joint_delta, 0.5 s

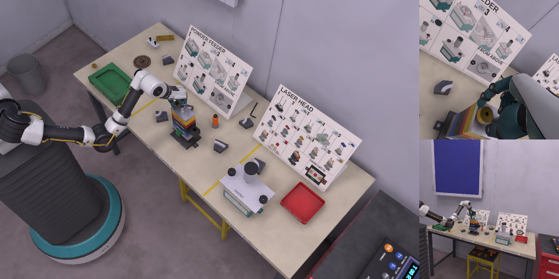R joints 46 21 88 16 -96 5, 596 -378 227, 0 0 -100, 99 -13 0, 7, tips 0 30 124, 31 61 126, 6 45 70, -10 42 62, -21 40 56. Torso joints 390. Base. Camera -19 -1217 1503, 38 39 -84, 72 -70 0

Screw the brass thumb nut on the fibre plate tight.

R500500501500500500493t513512499i491488496m500500500l500500500 B500500500
